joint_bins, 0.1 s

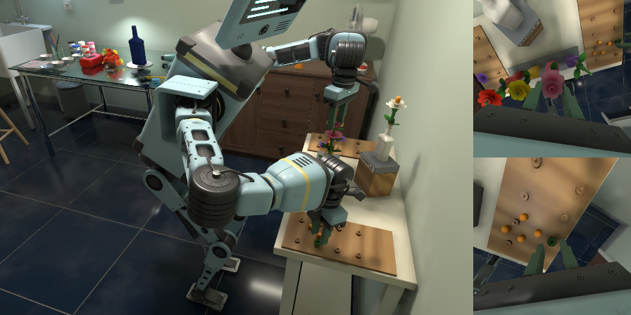R joints 117 64 -96 114 85 -83 10, 461 -327 834, 0 -1 -100, 65 -76 0, 30. L joints 137 6 -84 88 -73 98 -126, 451 -42 1037, 1 0 -100, -51 -86 0, 38. Torso joints 364. Base. Camera 429 -973 1479, -25 80 -55, 95 31 1

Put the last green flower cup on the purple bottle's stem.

126 128 127 127 126 130 128 70 127 128 128 128 127 127 128 79 128 128 128 128
